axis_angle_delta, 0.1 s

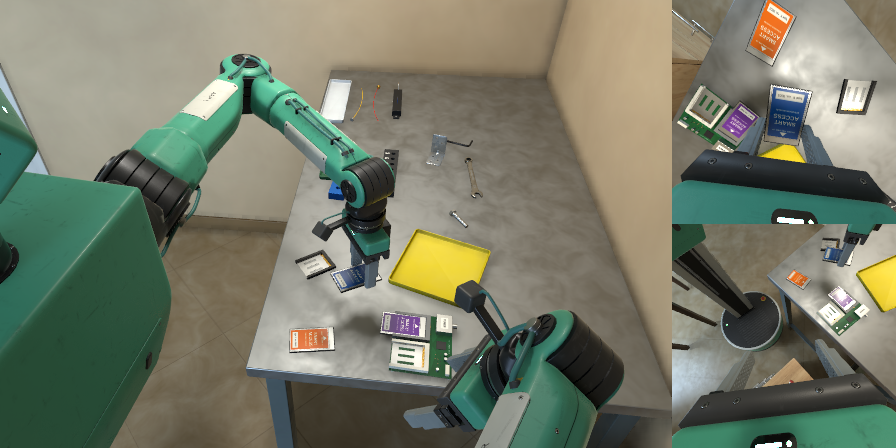R 526 104 238, -50 26 -83, 46 89 0, 90. L 378 423 94, 0 -2 -100, -57 82 -2, 53. Camera 484 -271 828, -17 73 -66, 98 22 -1

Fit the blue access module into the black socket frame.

right position: -2.0 2.8 -2.4; rotation: 0.42 0.63 -0.65 15.4; gripper: 8.6
left position: -0.1 -0.2 1.0; rotation: 0.02 0.05 1.00 14.0; gripper: 4.3
